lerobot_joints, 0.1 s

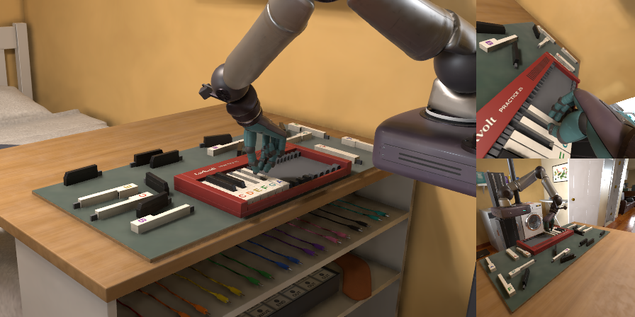R joints -70 64 -52 102 20 53 106, 441 116 63, -2 1 -100, -2 -100 -1, 10, tips 15 34 124, 24 59 125, 6 59 125, -10 40 66, -21 39 59. Torso joints 727. Base. Camera -356 1037 496, 65 -69 -32, -72 -69 3
{"j1.pos": -69.7, "j2.pos": 64.5, "j3.pos": -52.1, "j4.pos": 102.0, "j5.pos": 19.7, "j6.pos": 52.6, "j7.pos": 105.8, "grip.pos": 10, "thumb_x.pos": 15.1, "thumb_y.pos": 34.3, "thumb_z.pos": 124.1, "index_x.pos": 23.8, "index_y.pos": 58.7, "index_z.pos": 125.3, "middle_x.pos": 6.4, "middle_y.pos": 59.2, "middle_z.pos": 125.0, "ring_x.pos": -9.6, "ring_y.pos": 40.0, "ring_z.pos": 66.1, "little_x.pos": -21.0, "little_y.pos": 38.8, "little_z.pos": 59.5, "t1.pos": 726.9, "forward.pos": 0.0, "left.pos": 0.0, "turn_left.pos": 0.0}

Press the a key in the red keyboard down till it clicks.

{"j1.pos": -70.5, "j2.pos": 65.2, "j3.pos": -52.0, "j4.pos": 101.8, "j5.pos": 19.7, "j6.pos": 51.5, "j7.pos": 106.5, "grip.pos": 3, "thumb_x.pos": 15.1, "thumb_y.pos": 37.5, "thumb_z.pos": 124.4, "index_x.pos": 23.8, "index_y.pos": 53.7, "index_z.pos": 125.3, "middle_x.pos": 6.4, "middle_y.pos": 55.2, "middle_z.pos": 125.0, "ring_x.pos": -9.7, "ring_y.pos": 39.9, "ring_z.pos": 66.1, "little_x.pos": -21.1, "little_y.pos": 39.2, "little_z.pos": 59.3, "t1.pos": 726.9, "forward.pos": -0.1, "left.pos": -0.1, "turn_left.pos": 0.0}
